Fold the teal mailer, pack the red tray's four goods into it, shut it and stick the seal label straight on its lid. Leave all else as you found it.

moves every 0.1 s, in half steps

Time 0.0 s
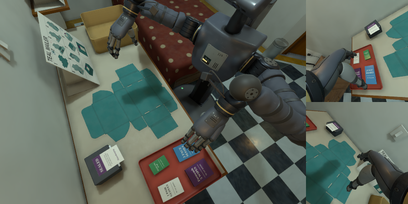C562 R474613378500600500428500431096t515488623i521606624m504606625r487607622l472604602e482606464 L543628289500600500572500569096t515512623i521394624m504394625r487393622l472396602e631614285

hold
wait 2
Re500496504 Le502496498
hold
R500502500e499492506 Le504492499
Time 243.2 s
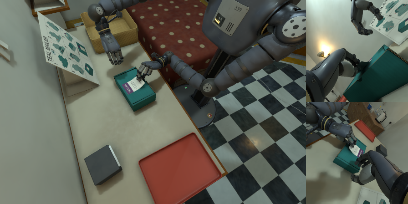C562 R457644397501600501554500416036t515521624i521572625m504572625r487573622l473575609e489600477 L488658373449553432555581521000t515457623i523445625m506447625r490457556l478458550e576641348

L500500500
Lt499489496
R506504487
R517510464
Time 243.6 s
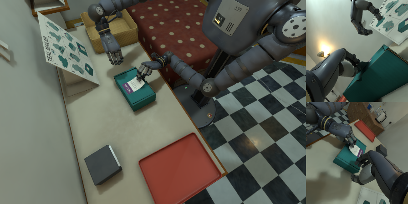C562 R457645396501600500554500416036t515521624i521572625m504572625r487573622l473575609e489600476 L488659373449553432555581521000t515457624i523445625m506447625r490457556l478458550e576641348

R525518443
R529520431
R529520429
R531520429
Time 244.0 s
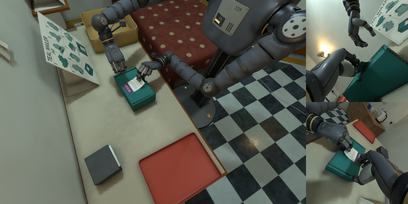C562 R463649383501600501554500416036t515521624i521572625m504572625r487573622l473575609e488603467 L488659373449553432555581521000t515457624i523445625m506447625r490457556l478458550e576641348

R531522429e500510454
R531522431e500508452
R528528437
R525540445
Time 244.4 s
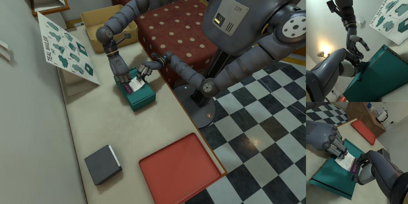C562 R470654368501600501554500416036t515521624i521572625m504572625r487573622l473575609e488605456 L488658373449553432555581521000t515457624i523445625m506447625r490457556l478458550e576641348

R519546460
R511544477
R505530493 Lt500494498i500503499m500503498
R502522500 Lt501500500i500501500m500501500
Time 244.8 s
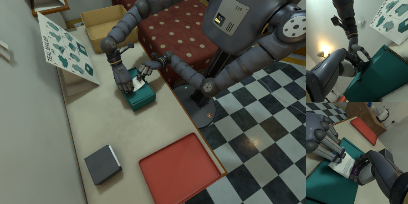C562 R472660362500600500554500416038t516519624i521572625m504571625r487573622l473575609e490609451 L488658373449553432555581521000t515457624i524445625m506447625r490457556l478458550e576641348

R502522502500500500500 Lt500501500i500498500m500498500
Rt500506499i500498500m500500501 Lt499503500i500497500m500497500
Rt500511498i500496499m500499500 Lt499504500i500496500m500496500
Rt500513498i500495499 Lt499509500i500493500m500493500r500501502l500501501
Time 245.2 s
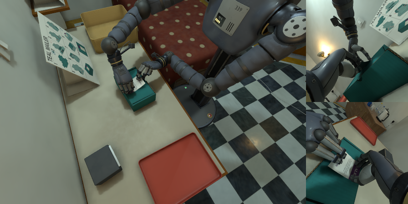C562 R472661362499600500554500416035t515520624i521571625m504570625r487573622l473575609e490609451 L488658373449553432555581521002t516460624i524442625m507444625r490457556l478458550e576641348

Rt500511499 Lt499510500i500496500m500494500r500500504l501502505
Rt500506499i500497500 Lt499510500r500501504l501501504
Rt500503500i500501501m500500501 Lt498507500r500502506l501502504
Rt500501500m500500501 Lt498505500r500502505l501501504
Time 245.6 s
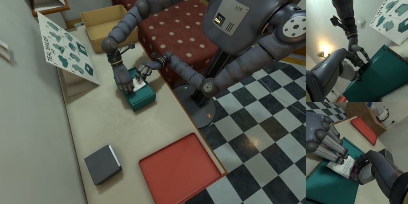C562 R472661362499600500554500416028t516526623i521567624m504570624r487573622l473575609e490609451 L488658373449553432555581521016t516469624i524438625m507438625r490459561l478460555e576641348

Rt499500501i500503501m500501501 Lt497504500r500501504
Rt499499501i500504501 Ll500499503
Lr500500502l500500502
Rt499498501 Lt497503501
Ri500504501 Lt497502501
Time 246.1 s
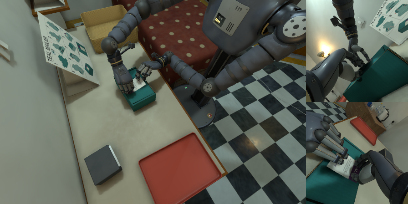C562 R472661362499600500554500416028t516526624i521567625m504570624r487573622l473575609e490609451 L488658373449553432555581521017t516471624i524438625m507438625r490460566l478461559e576641348

Rt499497501m500502501 L506502503t499498500m500502500
L515502508t500492498i499503499m499504498r500500497l501499498
Rt499497500 L522500515t499500500i500499500m500499500r501500500l501500500
L524500515i500498501r500500501
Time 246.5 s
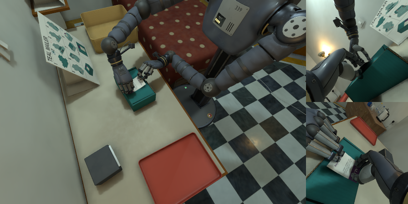C562 R472660362499600500554500416029t516526624i521568625m504570624r487573622l473575609e490609451 L491658375449553432555581521011t515466623i523440624m506440624r490460565l479461558e577642348

L522500515m500496501l500500501e521516511
L523500513e528520516
L517502510e525518513
L508502503e511508507
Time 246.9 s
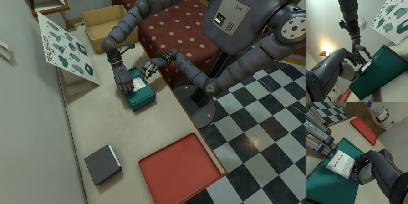C562 R472661362500600499554500416029t516525623i521567625m504570624r487573622l473575609e490609451 L496658378449553432555581521018t515470624i524437626m506437625r490460566l479461560e582646351

hold
hold
hold
hold
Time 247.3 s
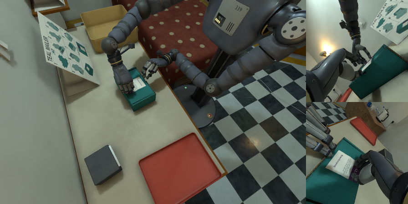C562 R472661362500600499554500416029t515525623i521567625m504570624r487573622l473575609e490609451 L496658378449553432555581521018t515470624i524437626m506437625r490460566l479461560e582646351

hold
L494502497
hold
L496502498
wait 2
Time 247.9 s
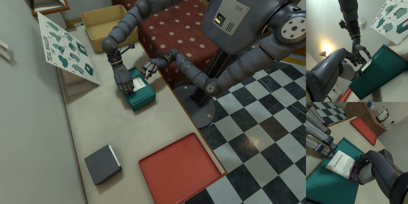C562 R472661362500600499554500416029t515525623i521567625m504570624r487573622l473575609e490609451 L496658378449553432555581521018t515470624i524437626m506437625r490460566l479461560e582646351

L519494490t500501500i500499500m500499500
L541486479t500503500i500497500m500497500
L552480456e554520456
L555474434t500503500i500497500m500497500e562518441
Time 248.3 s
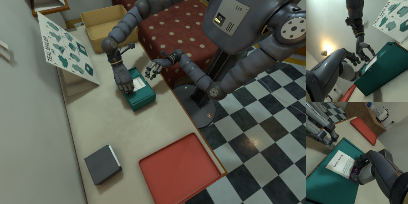C562 R472661362500600499554500416029t516525623i521567625m504570624r487573622l473575609e490609451 L503655374449553432555581521023t514472624i524434626m506434625r490460566l479461560e588648345

L548472419e554504426
L539472414t501502500i500498500m500498500e544492421
L535472414e544486423
L535474416t500502500i500498500e544482425
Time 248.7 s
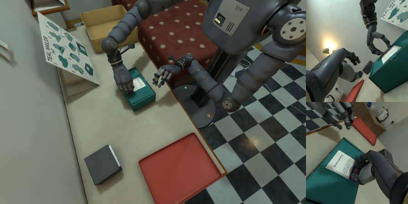C562 R472661362500600499554500416029t515525623i521567625m504570624r487573622l473575609e490609451 L513649356449553432555581521027t515474624i524432626m506432625r490460566l479461560e599647329

L529478425t500501500i500499500m500499500e540480434
L524482436t500501500e535480446
L518486450
R500516504 L513488463
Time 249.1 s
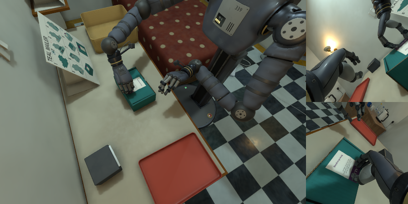C562 R473661362500600499554500416029t515525623i521567625m504570624r487573622l473575609e490609451 L519645344449553432555581521029t515475624i524431626m506431625r490460566l479461560e607643316

R500502504 L506494481
R503488504 L501500492
R519482512
R532484520t500498501i500502500
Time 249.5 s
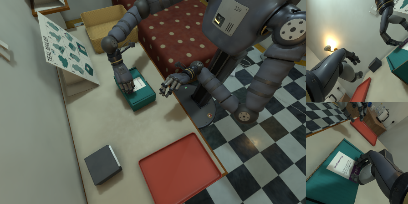C562 R474659363500600500554500416034t515523624i521571626m504572625r487573622l473575609e490609453 L520644340449553432555580521029t515475624i524431626m506431625r490460566l479461560e609642314

R535500525
R530514520e502504529
R517524512
R506526503
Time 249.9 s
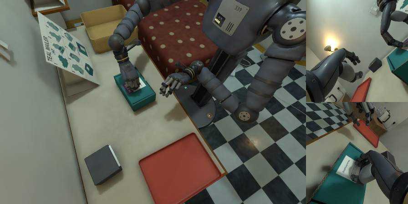C562 R480661367500600500554500416036t515521625i521572626m504572625r487573622l473575609e490610459 L520644340449553432555581521029t515475624i524431626m506431625r490460566l479461560e609642315

R502518500
R502516502
R502502502
R505486505i501500500
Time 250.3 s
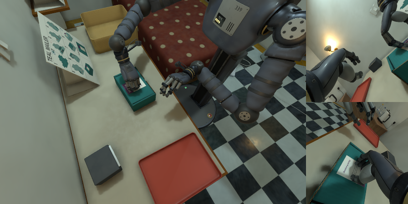C562 R480661367500600500554501416036t514521625i520572626m504572625r487573622l473575609e490610459 L520644340449553432555581521029t515475624i524431626m506431625r490460566l479461560e609642315

R519480512i501500500
R532484522
R537502525
R532514520
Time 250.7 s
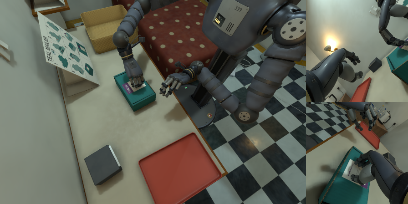C562 R486658371500600500554500416036t515521625i521572626m504572625r487573622l473575609e491610465 L520644340449553432555581521029t515475624i524431626m506431625r490460566l479461560e609642315

R517524510
R506526503
R500518500
hold
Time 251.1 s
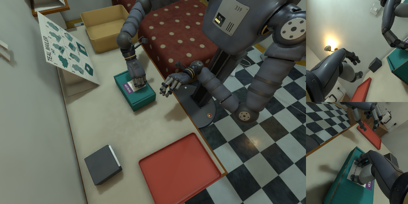C562 R488661372499600500554500416037t515520625i521572625m504572625r487573622l473575609e491611467 L520643340449553432555581521029t515475624i524431626m506431625r490460566l479461560e609642315

hold
Ri499500500
Rt500501500m500502501
Rt500502499
R500512500
R500490502i500501500
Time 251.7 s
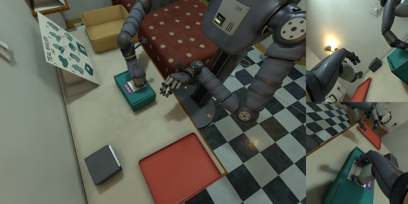C562 R488661372500600500554500416036t515521624i521572625m504571625r487573622l473575609e491611467 L520644340449553432555581521029t515475624i524431626m506431625r490460566l479461560e609642315

R497464506502502498500t500501500i500502500m500503501
R490434517500510500500t500499500e489466525
R481422538500520500500t500497501i500502500m500502500r500502500l500502500e492458549
R470434561500532500500e501460573
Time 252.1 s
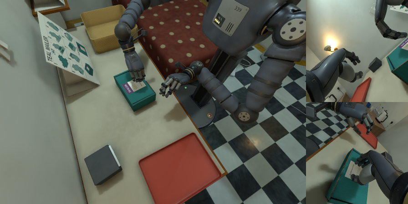C562 R486650376500600501547500412038t515521624i521574625m504574626r487574622l473576609e490605472 L520644340449553432555581522029t515475624i524431626m506431625r490460566l479461560e609642315

R462454578500540500500t500496500i500502500m500502499r500503500l500503500
R455466587500546500500t500498500
R455472587500546500500t500497500i500503500m500502500r500503500l500503500
R459474586500546500500
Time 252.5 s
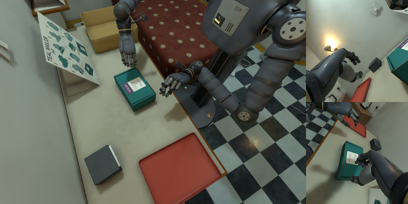C562 R477641394500600500517500401044t515517625i521576625m504576625r487577622l473579609e494598492 L520644340449553432555581521029t515475624i524431626m506431625r490460566l479461560e609642315

R460474582500544500500t500497500i500503500m500502500r500502500l500502500
R463476574500538500500t500498500
R468480563500534498500t500498500m500502500r500502500l500502500
R476484549502526498500
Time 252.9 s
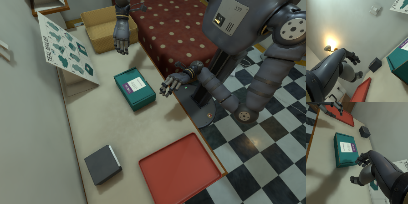C562 R469636410500600500487500401049t515515625i521579625m504578625r487579622l473581609e501591506 L520644340449553432555581521029t515475624i524431626m506431625r490460566l479461560e609642315

R481488536502518500500
R490494519500510500500
R497500506500504500500
hold
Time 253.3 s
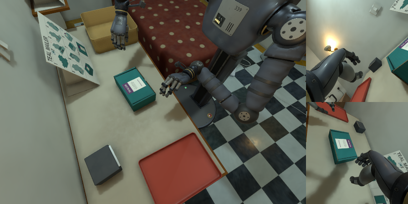C562 R466634414501600500478500402050t515514625i521579625m504579625r487580622l473582609e504589510 L520644340449553432555581521029t515475624i524431626m506431625r490460566l479461560e609642315

hold
R500500500
hold
hold
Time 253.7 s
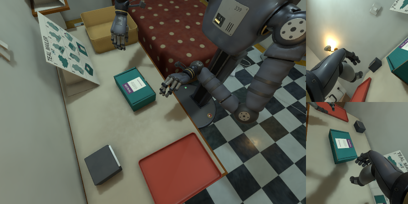C562 R466635414500600500479500402050t515514625i521579625m504579625r487580622l473582609e503589510 L520644340449553432555581521029t515475624i524431626m506431625r490460566l479461560e609642315

hold
hold
hold
hold
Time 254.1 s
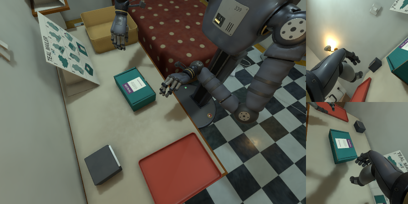C562 R466635414500600500479500402050t515514625i521579625m504579625r487580622l473582609e503589510 L520644340449553432555581521029t515475624i524431626m506431625r490460566l479461560e609642315

done
